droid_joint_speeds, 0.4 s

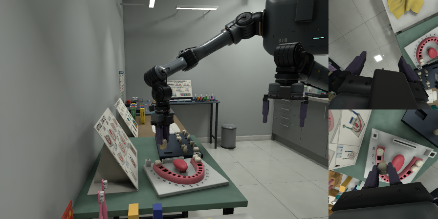R joints 35 52 -41 64 -76 -26 9, 467 -487 160, 0 1 -100, -97 25 0, 28. L joints 23 -10 -37 91 15 -115 24, 462 -33 299, 0 0 -100, 0 -100 0, 94. Torso joints 679. Base. Camera 1256 -13 467, -85 -50 -18, -51 86 -1

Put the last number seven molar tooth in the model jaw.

[0.10, -0.29, -0.01, -0.54, 0.23, -0.10, 0.26, 0.99, 0.00, 0.00, 0.00, 0.00, 0.00, 0.00, 0.00, 0.00, 0.000, 0.000, 0.000, 0.000]
